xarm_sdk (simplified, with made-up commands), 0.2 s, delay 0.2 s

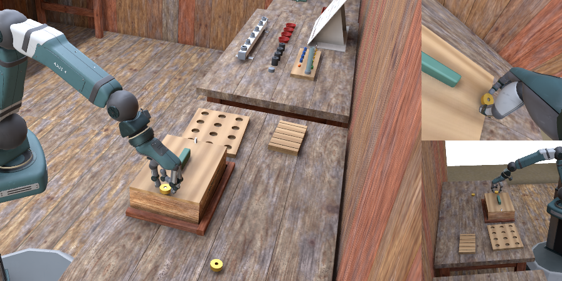R 389 -432 104, 0 0 -100, 58 -81 0, 20, tips 17 23 125, 15 70 126, 6 45 69. Base. Camera 16 -1313 858, 41 73 -54, 89 -46 6
arm.set_servo_cartesian([389.1, -431.6, 103.6, 180.0, 0.0, 35.8])
arm.set_gripper_position(176)
arm.move_thumb(16.6, 22.5, 124.6)
arm.move_index(14.9, 70.1, 125.5)
arm.move_middle(6.4, 44.7, 68.9)
base.move(0.0, 0.0, 0.0)

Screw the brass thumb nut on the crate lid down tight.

arm.set_servo_cartesian([388.9, -431.5, 103.7, 180.0, 0.1, 35.8])
arm.set_gripper_position(61)
arm.move_thumb(-3.3, 31.9, 123.8)
arm.move_index(32.9, 60.6, 124.7)
arm.move_middle(6.4, 44.7, 69.0)
